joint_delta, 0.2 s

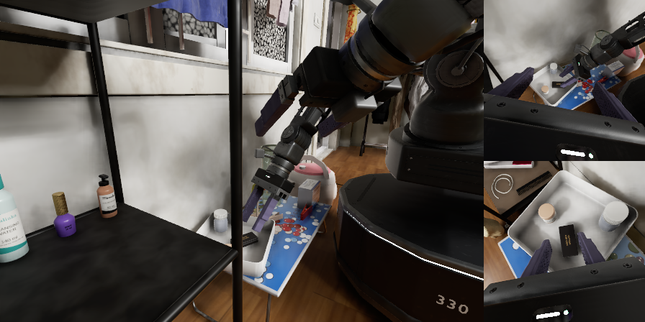R joints -52 86 -8 74 74 8 86, 430 362 216, 19 54 -82, 95 -32 1, 50. L joints -10 -26 -84 122 25 62 51, 266 468 499, 72 -41 -56, -54 -84 -7, 110. Torso joints 64. Camera 95 827 553, 59 -76 -28, -79 -62 0

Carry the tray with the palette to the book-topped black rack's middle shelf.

R500492477502455572479490 L501500501500500500500500
